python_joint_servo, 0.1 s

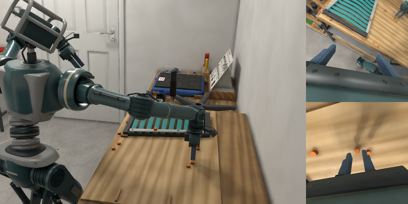R joints 82 104 -102 76 -83 72 47, 234 -689 856, -1 0 -100, -97 -25 1, 28. L joints 109 29 -71 125 -82 73 -136, 323 -36 1160, 26 -54 -80, -86 -51 7, 110. Torso joints 379. Base. Camera -1011 -1003 1641, 85 36 -38, 40 -92 3
right.servo_j([1.424, 1.810, -1.775, 1.332, -1.456, 1.250, 0.817])
right.gripper.move(0.028)
left.servo_j([1.907, 0.514, -1.240, 2.180, -1.424, 1.267, -2.366])
left.gripper.move(0.110)
torso.move(0.379)
base.move(0.000, 0.000, 0.000)

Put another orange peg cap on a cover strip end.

right.servo_j([1.397, 1.778, -1.839, 1.303, -1.417, 1.165, 0.806])
left.servo_j([1.907, 0.515, -1.240, 2.181, -1.424, 1.267, -2.365])
base.move(0.000, 0.000, 0.001)
